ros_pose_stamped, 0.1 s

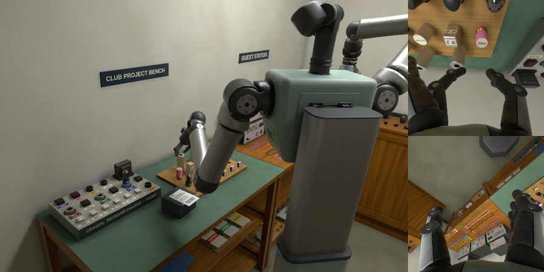R 416 -339 500, 0 0 -100, 0 100 0, 126, tips 0 -75 145, 23 74 147, 0 74 147, -23 74 147. L 548 394 171, 36 29 -89, -62 78 0, 38, tips 0 29 145, 23 -102 129, 0 -27 146, -23 -103 129. Base. Camera -843 501 845, 91 -14 -38, -14 -99 4
right_pose: {position: {x: 0.4157, y: -0.3390, z: 0.5004}, orientation: {x: 0.000, y: -1.000, z: -0.001, w: 0.001}}
right_gripper: {position: 0.1261}
right_thumb: {thumb_x: 0.0000, thumb_y: -0.0753, thumb_z: 0.1451}
right_index: {index_x: 0.0230, index_y: 0.0736, index_z: 0.1467}
right_middle: {middle_x: 0.0000, middle_y: 0.0736, middle_z: 0.1467}
right_ring: {ring_x: -0.0230, ring_y: 0.0736, ring_z: 0.1467}
left_pose: {position: {x: 0.5484, y: 0.3935, z: 0.1708}, orientation: {x: -0.321, y: 0.917, z: 0.078, w: 0.225}}
left_gripper: {position: 0.0378}
left_thumb: {thumb_x: 0.0000, thumb_y: 0.0285, thumb_z: 0.1449}
left_index: {index_x: 0.0230, index_y: -0.1022, index_z: 0.1291}
left_middle: {middle_x: 0.0000, middle_y: -0.0270, middle_z: 0.1464}
left_ring: {ring_x: -0.0230, ring_y: -0.1027, ring_z: 0.1289}
base: {forward: 0.0000, left: 0.0000, turn_left: 0.000}

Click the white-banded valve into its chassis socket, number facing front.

right_pose: {position: {x: 0.4158, y: -0.3390, z: 0.5003}, orientation: {x: 0.000, y: -1.000, z: -0.001, w: 0.000}}
left_pose: {position: {x: 0.5692, y: 0.3439, z: 0.1710}, orientation: {x: -0.301, y: 0.922, z: 0.073, w: 0.232}}
left_gripper: {position: 0.0373}
left_thumb: {thumb_x: 0.0000, thumb_y: 0.0282, thumb_z: 0.1447}
left_index: {index_x: 0.0230, index_y: -0.1021, index_z: 0.1293}
left_middle: {middle_x: 0.0000, middle_y: -0.0271, middle_z: 0.1464}
left_ring: {ring_x: -0.0230, ring_y: -0.1024, ring_z: 0.1292}
base: {forward: 0.0000, left: -0.0001, turn_left: 0.000}
